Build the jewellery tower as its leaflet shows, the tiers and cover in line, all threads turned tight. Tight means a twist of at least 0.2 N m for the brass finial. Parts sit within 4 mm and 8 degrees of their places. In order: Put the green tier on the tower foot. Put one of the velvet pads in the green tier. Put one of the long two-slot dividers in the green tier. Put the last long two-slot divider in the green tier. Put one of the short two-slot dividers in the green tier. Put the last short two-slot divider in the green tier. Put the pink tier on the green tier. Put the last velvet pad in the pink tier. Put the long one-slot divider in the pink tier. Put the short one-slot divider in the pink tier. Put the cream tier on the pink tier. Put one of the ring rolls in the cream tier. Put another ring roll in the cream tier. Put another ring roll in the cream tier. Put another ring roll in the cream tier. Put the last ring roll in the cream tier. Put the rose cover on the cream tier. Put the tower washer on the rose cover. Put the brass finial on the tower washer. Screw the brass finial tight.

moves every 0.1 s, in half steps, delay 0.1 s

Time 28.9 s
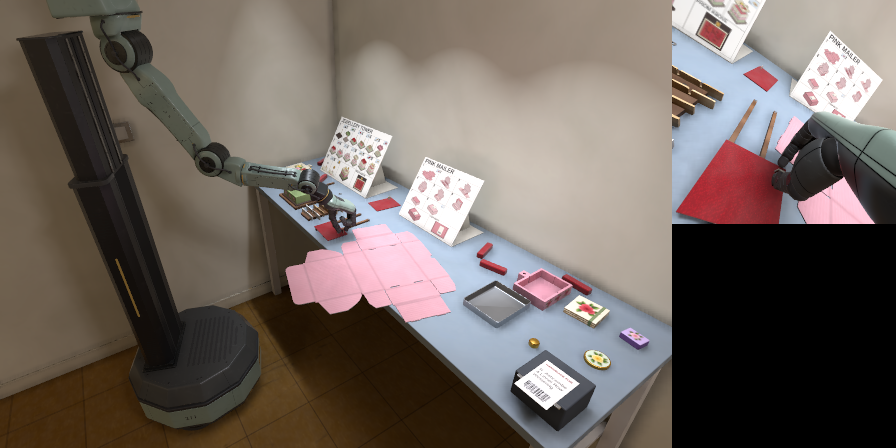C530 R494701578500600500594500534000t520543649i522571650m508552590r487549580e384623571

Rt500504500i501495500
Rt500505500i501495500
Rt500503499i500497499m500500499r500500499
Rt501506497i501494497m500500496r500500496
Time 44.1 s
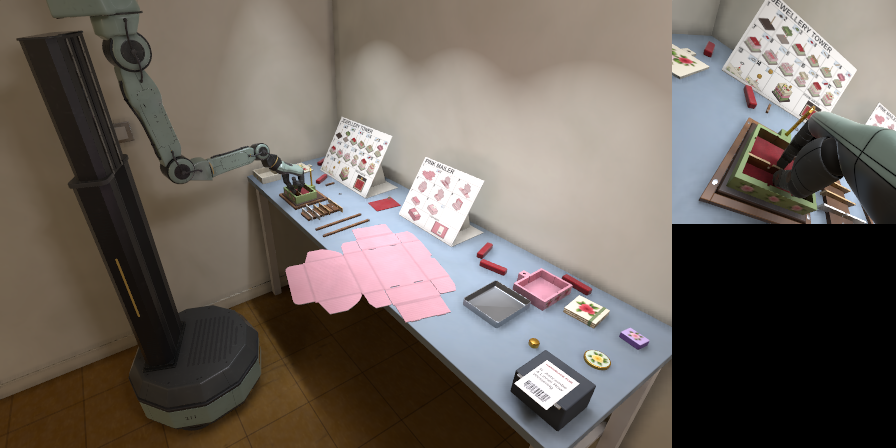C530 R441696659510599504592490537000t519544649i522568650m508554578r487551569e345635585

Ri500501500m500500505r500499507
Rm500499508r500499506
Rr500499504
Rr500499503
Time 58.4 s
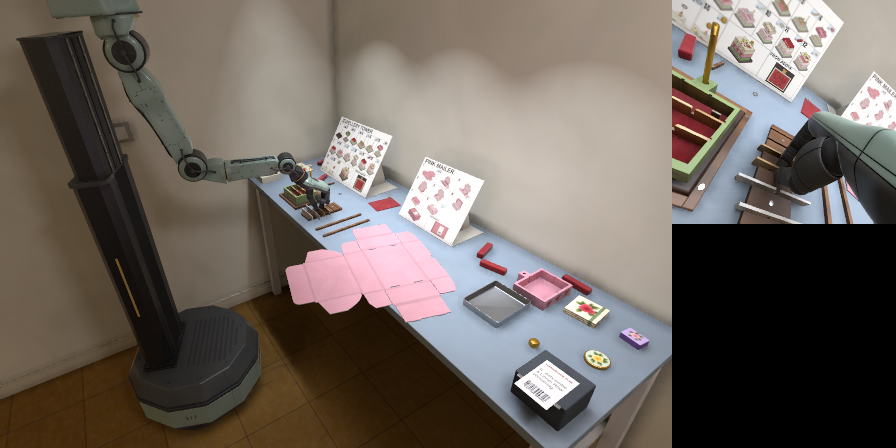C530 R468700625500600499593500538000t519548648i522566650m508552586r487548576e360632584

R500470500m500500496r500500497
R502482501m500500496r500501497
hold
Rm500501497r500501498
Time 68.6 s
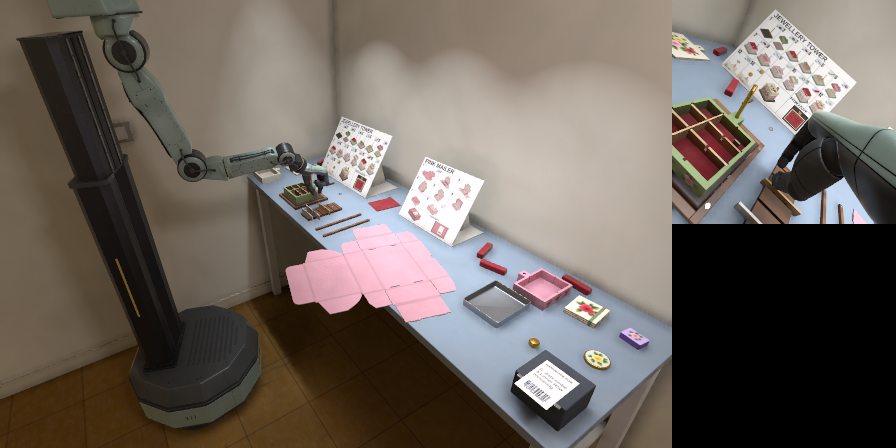C530 R468689635509600505578490562001t519541649i522571651m508552590r487548580e360632584

R526528473493536510500
R513528486496518505500
hold
R501504498498502499500
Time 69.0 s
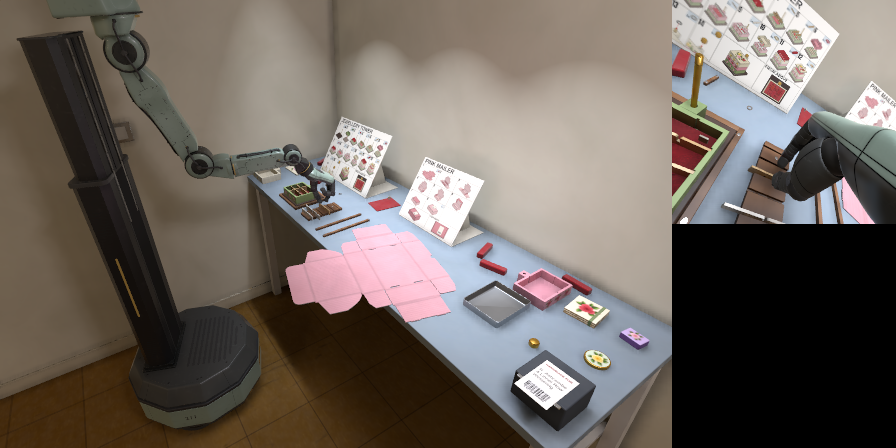C530 R474695629499600501593500537001t519541649i522571651m508552590r487548580e366630586

hold
hold
hold
R501514498
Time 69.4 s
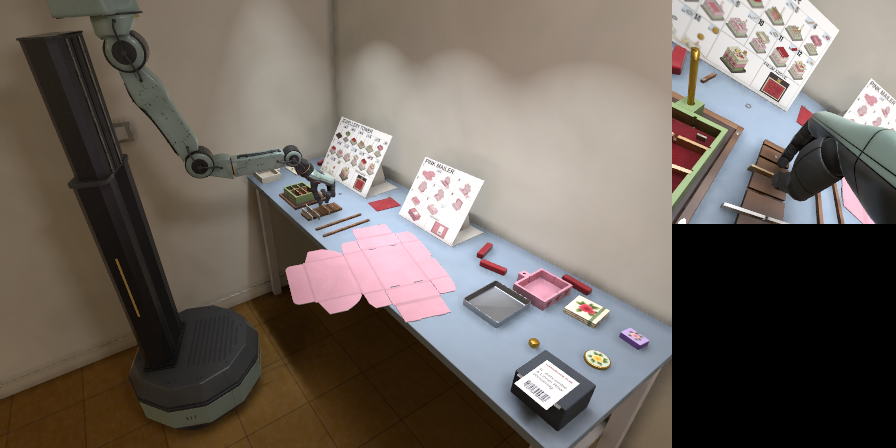C530 R474695629500600500593500537001t519541649i522571651m508552590r487548580e366630587

R502526496
R499530497
R498526499
R498516499
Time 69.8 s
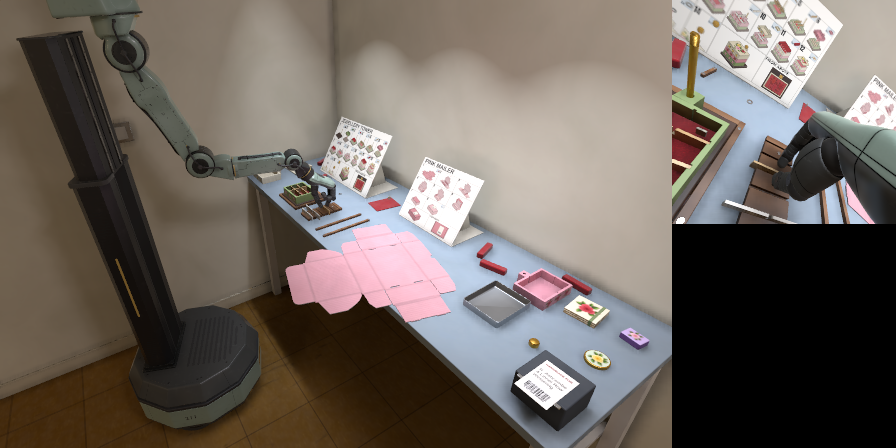C530 R474700628500600500593500537001t519541649i522571651m508552590r487548580e367630587

hold
hold
Rt500502500i500498500
Rt500505500i500495500
Rt500505500i500495500
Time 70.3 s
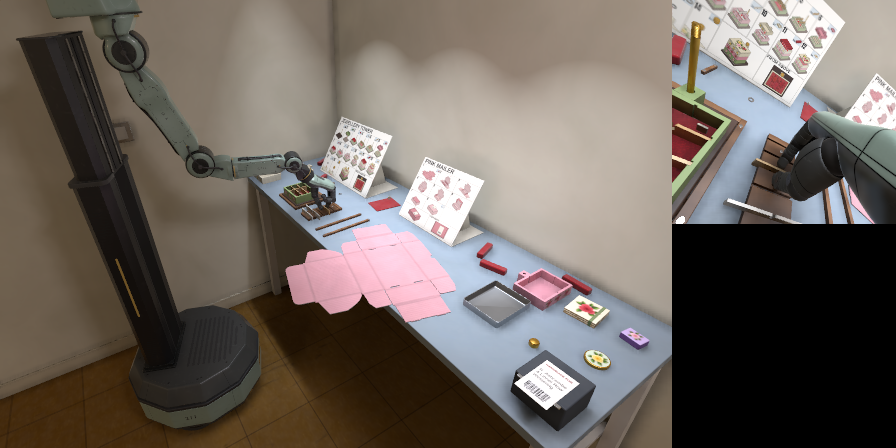C530 R474701628500600500593500537000t519542649i522569650m508552590r487548580e367630587

Rt500505500i501494500
R498504499t500505500i501495499
R498494499t500502499
R498482499t501505498i501493497m500500497r500500497
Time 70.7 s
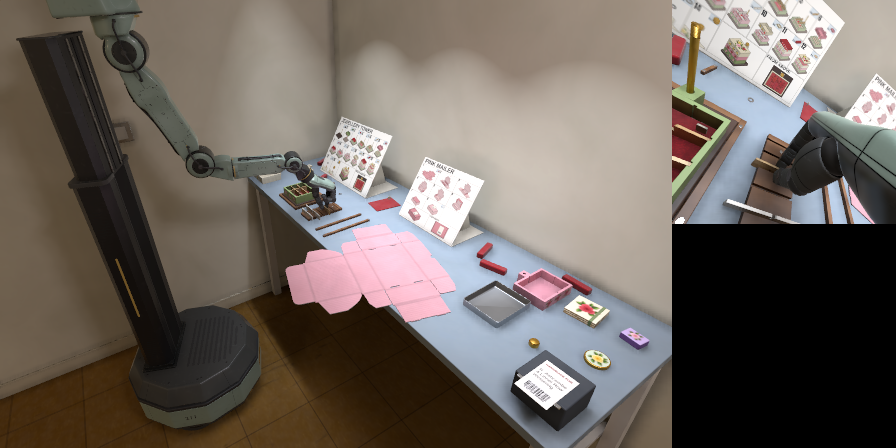C530 R474701628500600500593500537000t519546649i522564651m508552590r487548580e367630587

R500472500t501508497m500499496r500500496
R500472500i500497498
R500482500t501508498i500498499m500500496r500500496
Rm500500496
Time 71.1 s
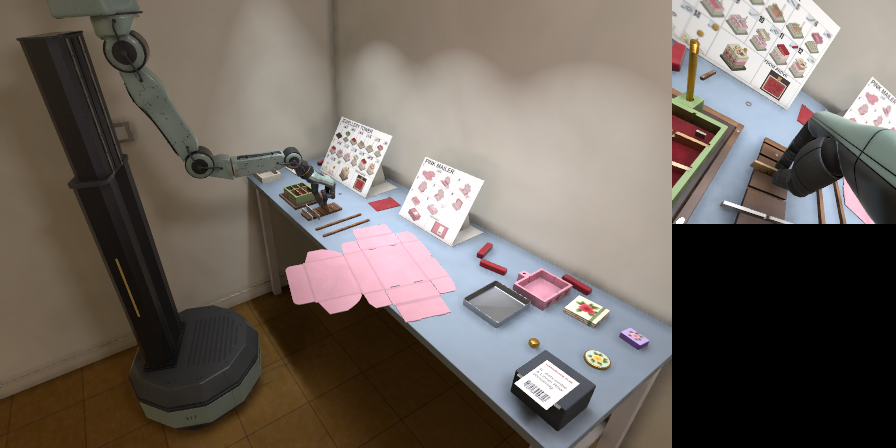C530 R474696628500600500593500537000t519544649i523561650m508551586r487548576e366630586

Rm500500496r500500497
Rt501509497m500500496r500501497
hold
hold
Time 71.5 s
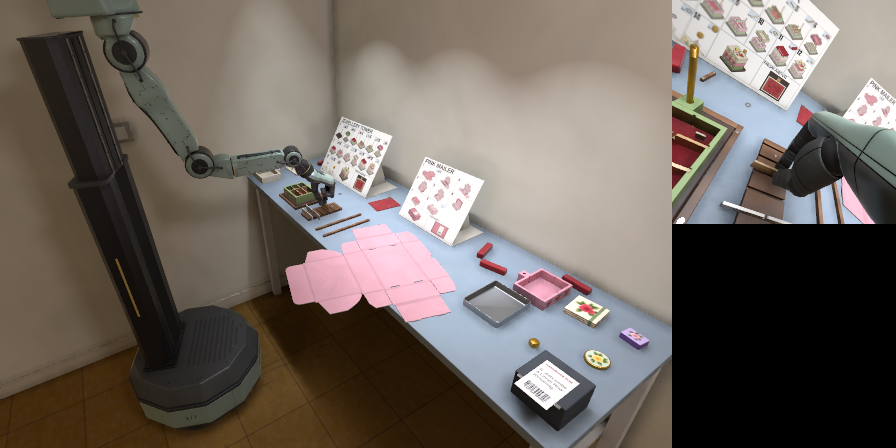C530 R474695628500600500593500537000t519544649i522561650m508552580r487549572e366630586

R495490506500490500500m500501498r500501498
R487480514498476499500
R477472525500460500500
R471468533500448500500
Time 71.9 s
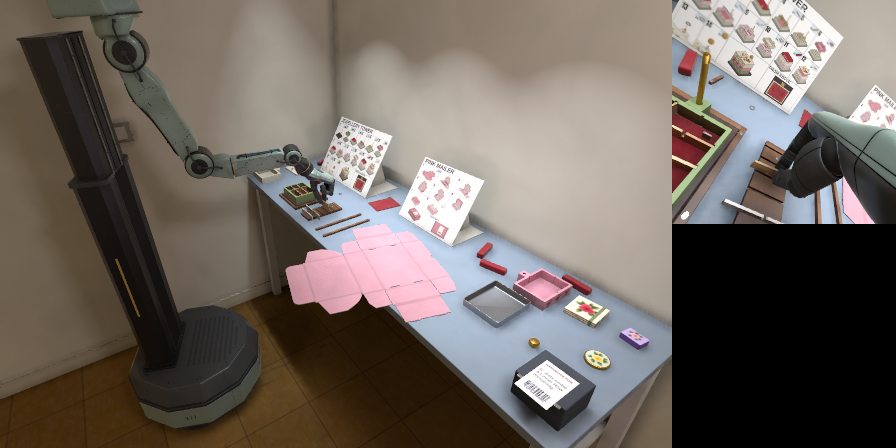C530 R472693630500600499587500549000t519544649i522561650m508553578r487550570e365630586

R467466537500442500500
R466466539499438502500
R465472541499436502500
R464478543501436503500
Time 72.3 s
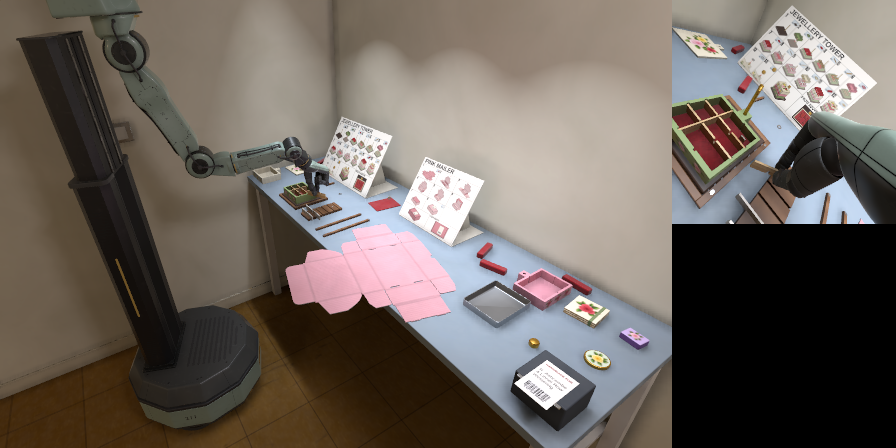C530 R465686637502600498563500578000t519544649i522561650m508553578r487550569e367630586

R462486544501436503500
R460494543501436503500
R460502543499436502500
R459510545499436502500
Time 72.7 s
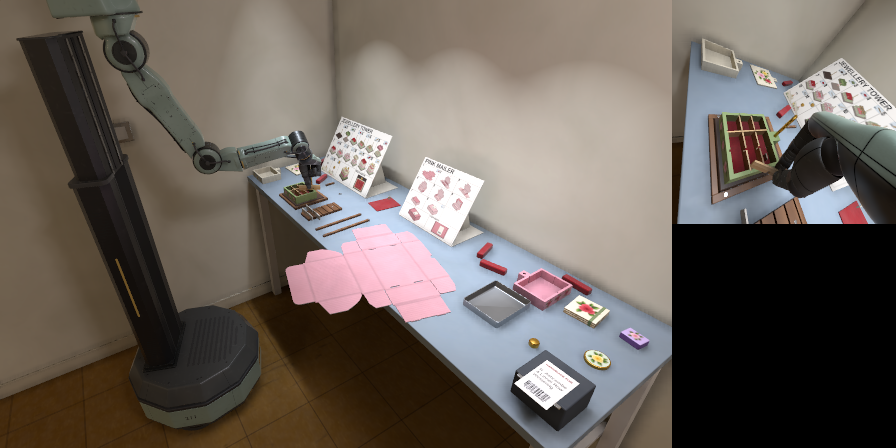C530 R456683648502600499513501599000t519544649i522561650m508553578r487550569e376626591

R461512546498440504500t502509497i500499499m500501500
R465514541499446502500
R476518528501462503500
R485522513501480503500
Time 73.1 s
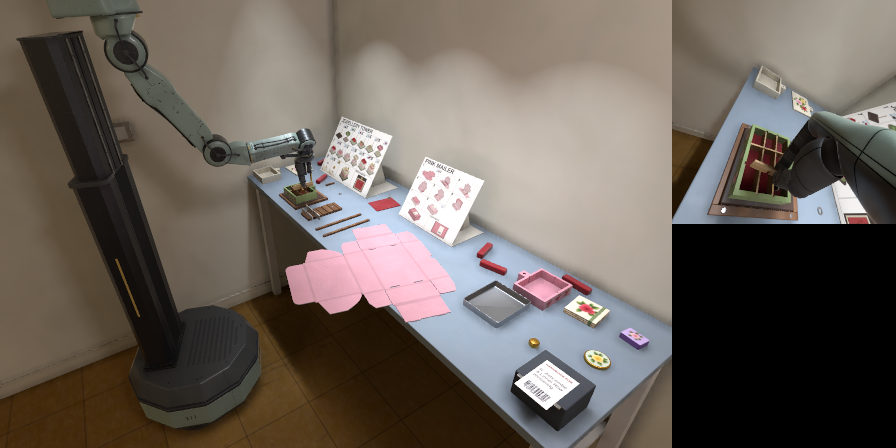C530 R448686657503600499470502595000t520544649i522561650m508553578r487550569e382621597

R494514504
R497502501500498500500
R500498500
R500500500
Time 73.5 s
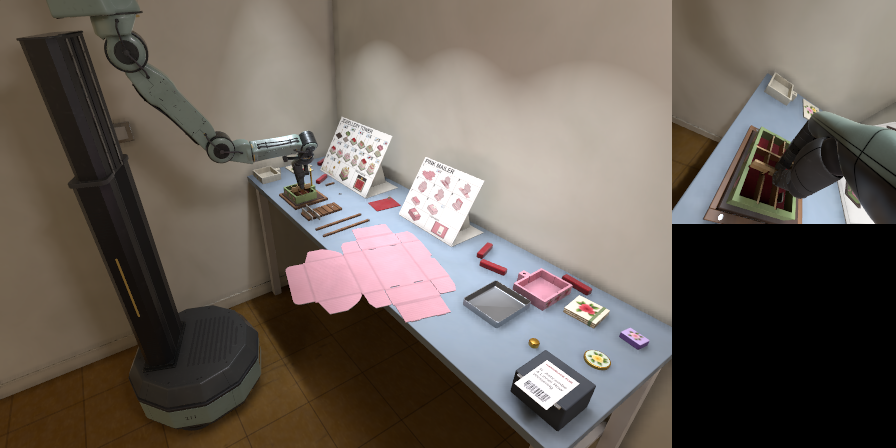C530 R447688658502600499465502594000t520544649i522561650m508553578r487550569e383621598

hold
hold
hold
R501500498504500502500
R501500498506500505500
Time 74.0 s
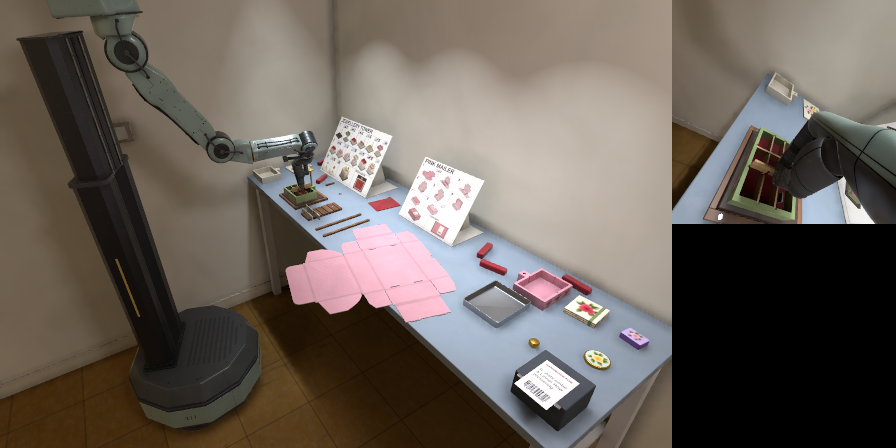C530 R447688658502600500465501594000t520544649i522561650m508553578r487550569e383621597

R503500499508498506500
R501500498507498503500
hold
hold
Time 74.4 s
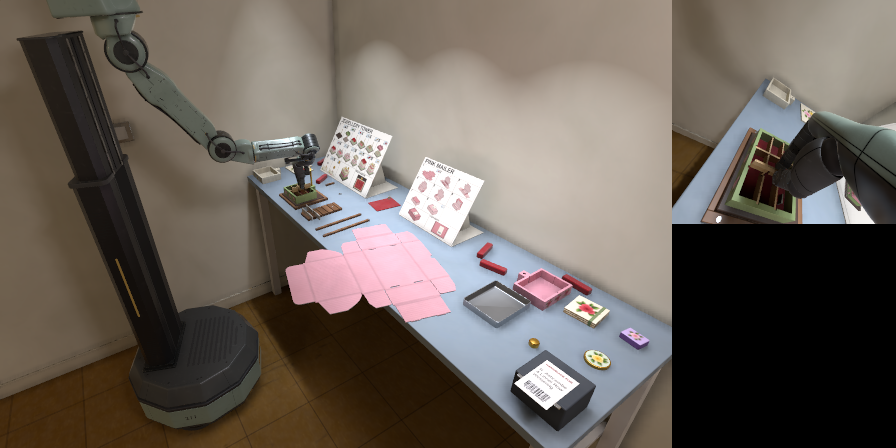C530 R447688658499600504464496593000t520544649i522561650m508553578r487550569e385620597

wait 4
R500500500
hold
hold
R500504500
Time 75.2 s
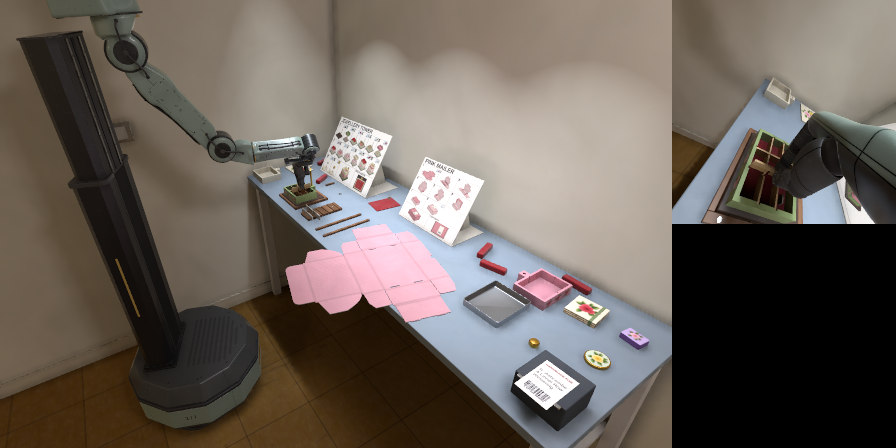C530 R447688658499600504464496593000t520544649i522561650m508553578r487550569e385620597

R500510500
R500512500
R500512500
R500508500500500500500
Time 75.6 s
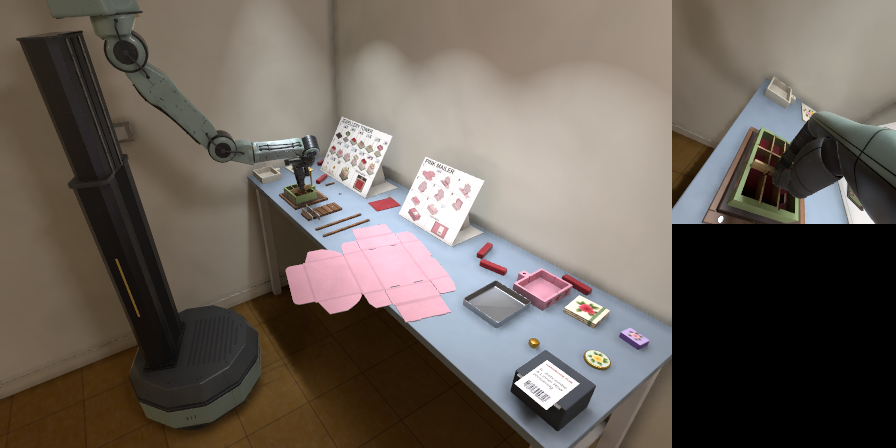C530 R447690658499600504464495593000t520544649i522561650m508553578r487550569e385620597

hold
hold
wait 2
R500510500
R500520500
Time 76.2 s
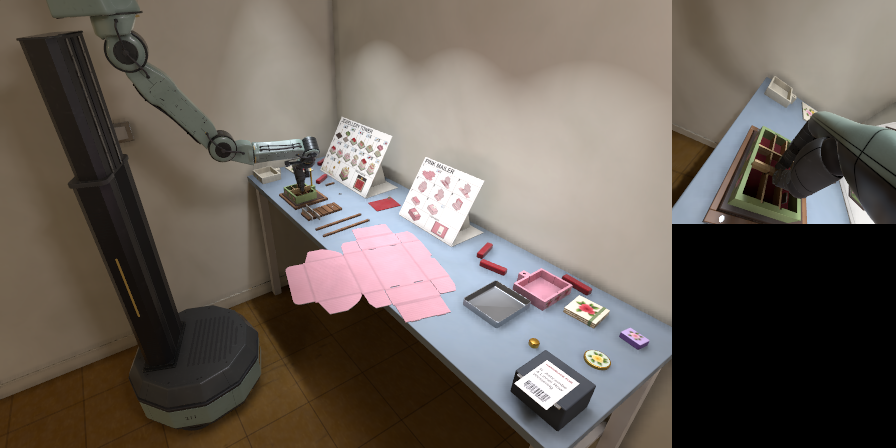C530 R447691658499600504464495593000t520544649i522561650m508553578r487550569e386619597

R500520500
R500516500t502507498
R500508500t501502499i500499500
R500502500t500499500i500501500
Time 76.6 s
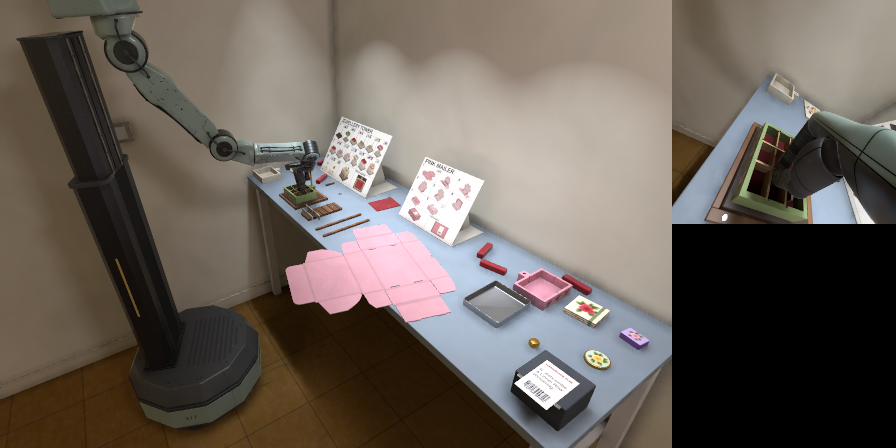C530 R447695658498600504464495593000t520544649i522561650m508553578r487550569e386619597

hold
Ri500502500
Rt500500499
Rt500498500i499506502
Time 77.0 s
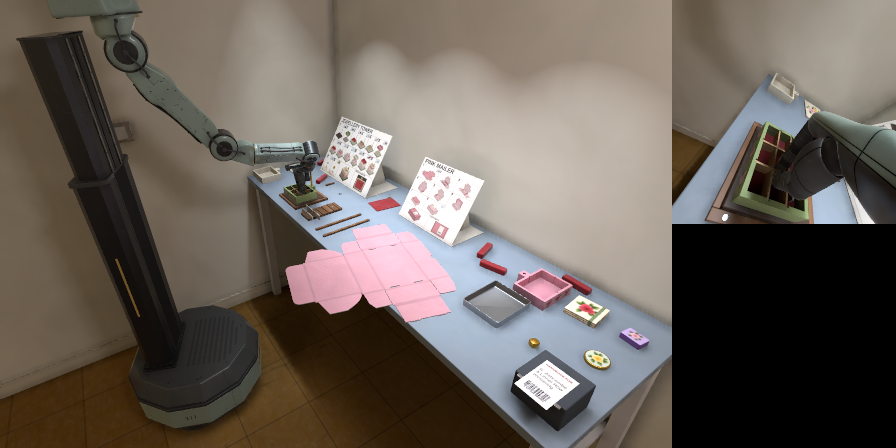C530 R447696658499600504464495593000t519542649i523561650m508553578r487550569e387619597

Rt500495499i498511501m500499503r500499503
Rt500495500i497518502m500499507r500499506
Rt500498500i499507499m500500507r500499507
Rt500501500i500500499m500500503r500499506
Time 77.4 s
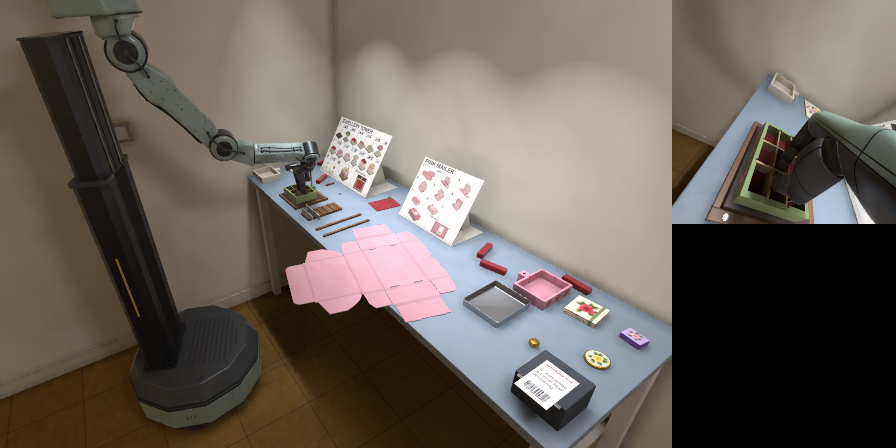C530 R447696658499600504464496593007t519537648i521574651m508552583r487549574e387619597

Rt500503500m500500503r500499504
Rt500503500
Rt500503500m500500503r500500502
Rt500503500m500500503
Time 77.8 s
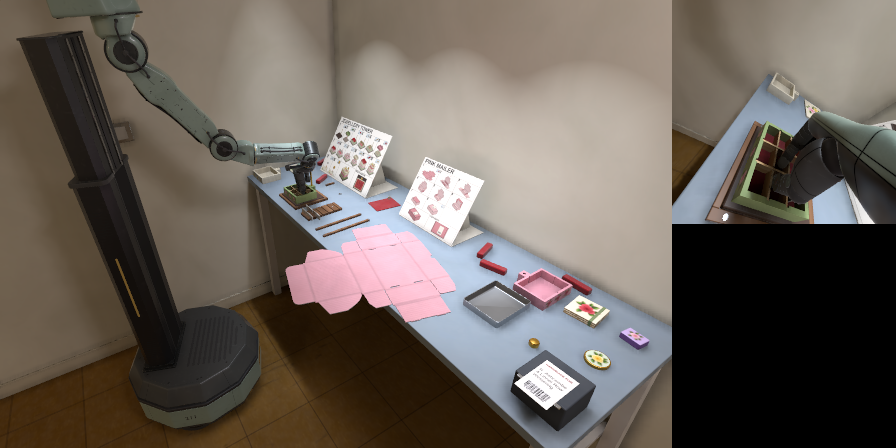C530 R447696658499600504464495593002t519540649i521570650m508552587r487548579e387619597

R500498500
R500482500
R500468500
R500464500
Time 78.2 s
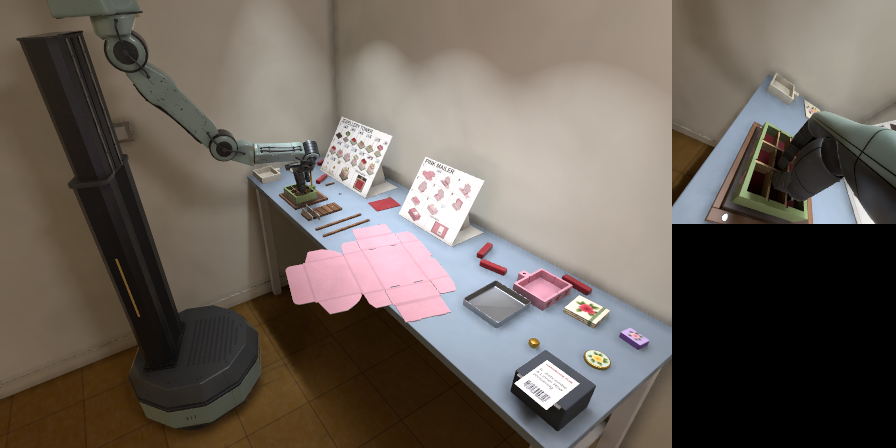C530 R447694658499600504464495593000t519542649i521570650m508552589r487548580e386619597

R498470499
R500482500
hold
hold
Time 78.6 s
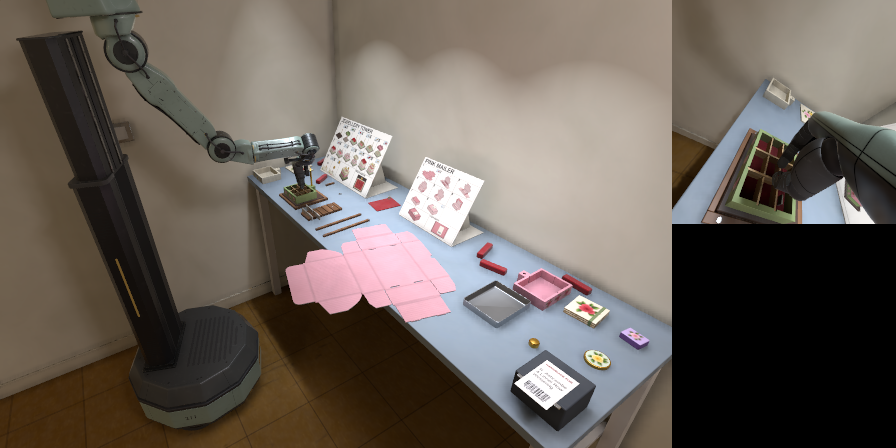C530 R447688658499600504464496593000t519542648i521570650m508552589r487548580e385620597

hold
hold
Rt500494502i500508502m499500505
Rt499478503i502526503m498502524
Rt500460502i505537502m498527549
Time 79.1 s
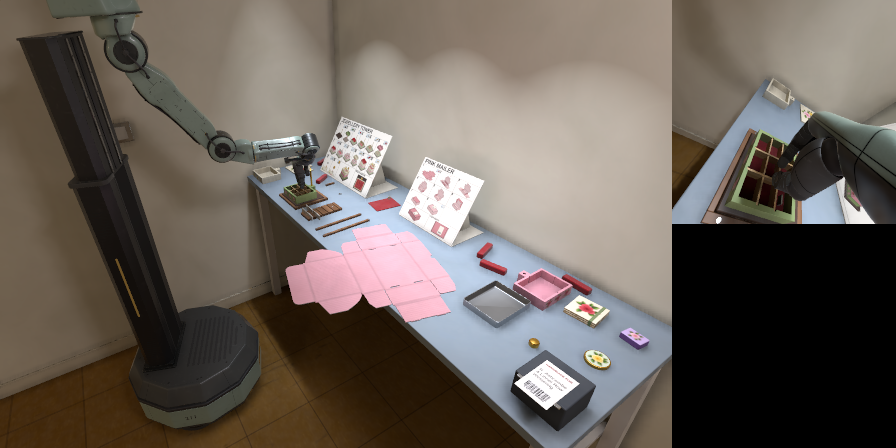C530 R447688658499600504464495593002t519541649i521572651m508552591r487548580e385620597

Rt501456498i505539498m499565552
Rt501465496i507531496m502562533
Rm502545510
Ri504508498m502519500
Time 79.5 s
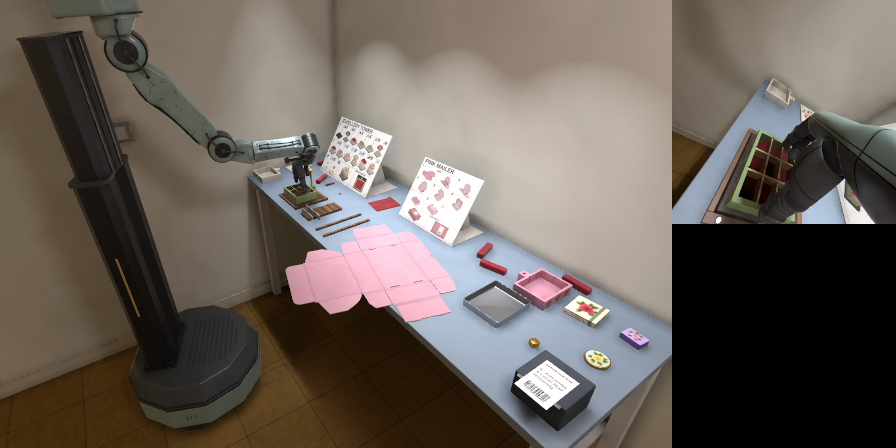C530 R447688658499600504464496593098t520495649i527618651m507607650r487548580e385620597

hold
hold
hold
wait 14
R493490510501496498500t500508501i500494501m500496500
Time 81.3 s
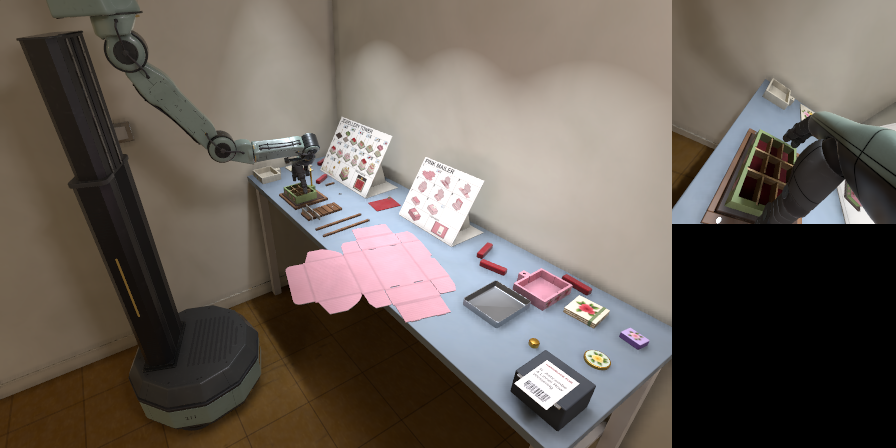C530 R447688658499600504464495593115t520487647i531625649m509625650r487548580e385620597

R484480524502494496500t500512501i500490501m500492500
R475468539503490495500t500514501i500488500m500490500
R468458549502486492500t500512500i500490500m500489500
R466454553502484490500t500511500i500490500m500489500
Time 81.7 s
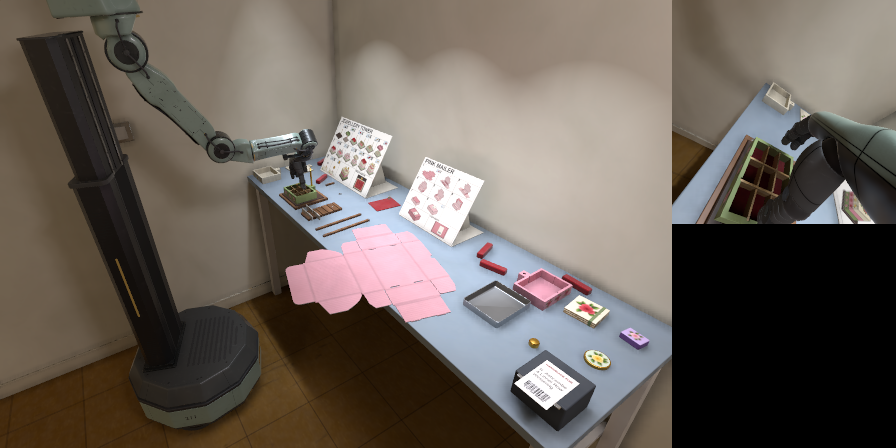C530 R443682664502600506458496591095t520500649i531613650m508616650r487548580e381621599

R468458549503484493500t499511500i500490500m500489500
R476468537503488495500t500511500i500489500m500489500
R486480524502494496500t500511500i500489500m500489500
R493492510t500510500i500489500m500489500
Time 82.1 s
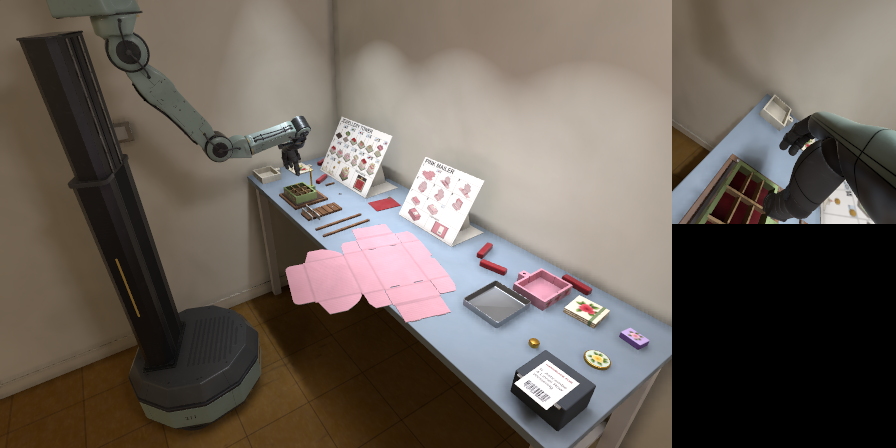C530 R437674674507599508449497586068t520514649i531600650m508602650r487548580e379621603

R499498502502498501500t500509500i500489500m500489500
R500500500t500509500i500489500m500489500
Rt500508500i500489500m500489500
Rt500509500i500489500m500489500
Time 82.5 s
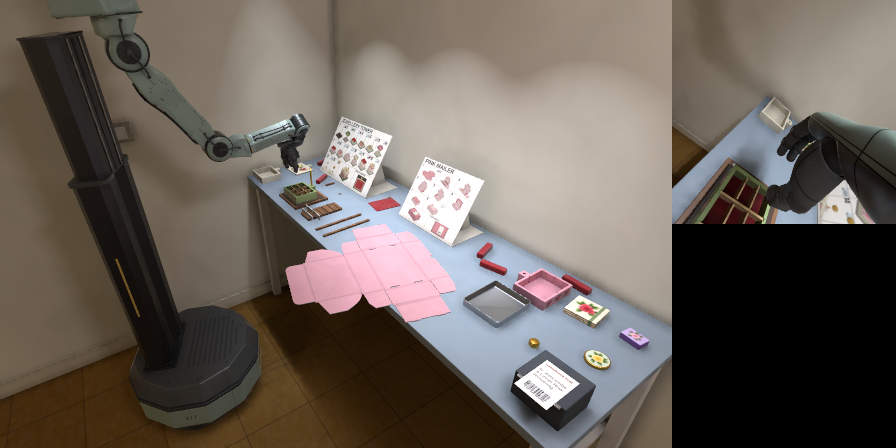C530 R437673675507599508448497585046t520524649i531588650m508590650r487548580e379621603

Rt500509500i500495500m500494500
Rt500503500i500496500m500495500 B500500499
Rt500503500m500496500 B500500494
Ri500497500m500498500r500500499 B499500485
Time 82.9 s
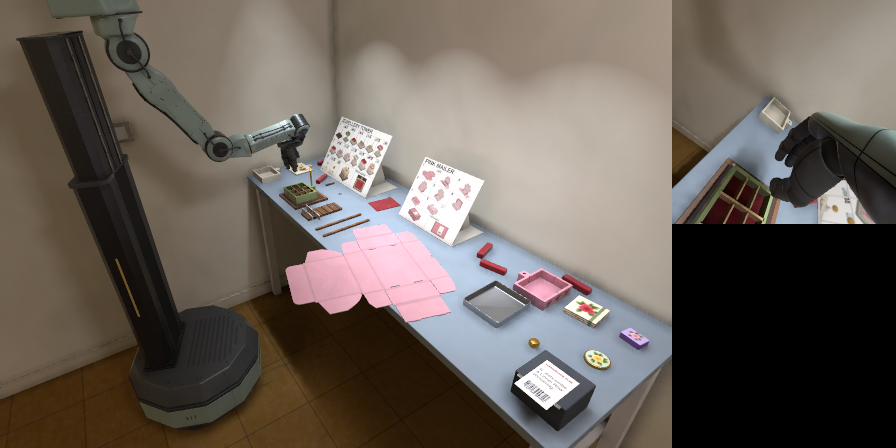C530 R437673675507599508448496585026t520534649i531578650m508580650r487548580e379621603

Rt500499500i500499500r499500500 B498500476
R501498498t500500499r499500500 B498500468
Rt500501500m500499500r500500501 B498500460
R502500496r501500500 B497500453
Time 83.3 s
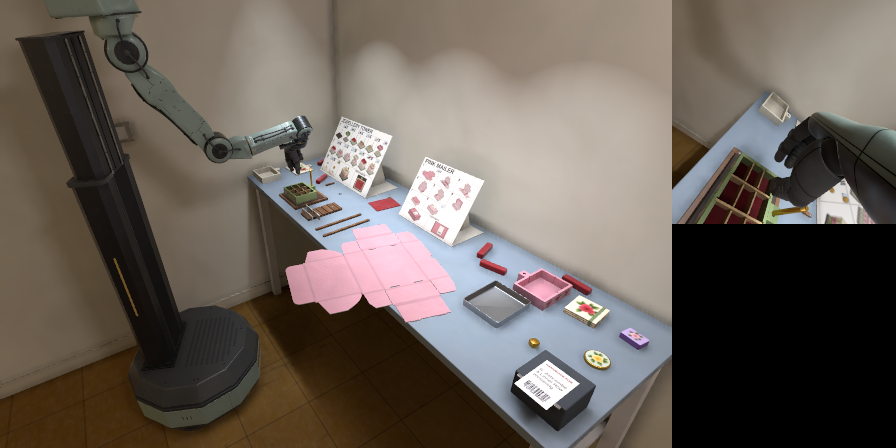C530 R444673664508599508455497589024t520534648i531576650m508578650r486548580e381621596

B497500448
B497500443
B497500439
B496500436
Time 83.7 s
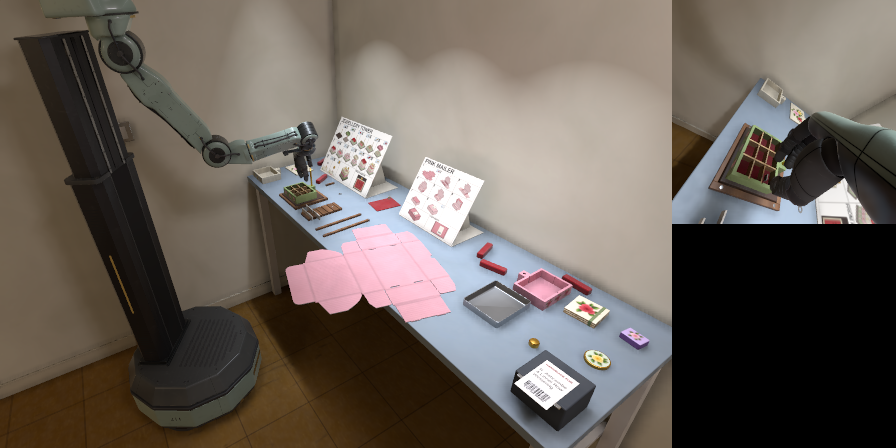C530 R456673641509599506471496596022t520535649i531576650m508577650r487548580e383621584

B496500435
B496500435
B496500436
B496500439
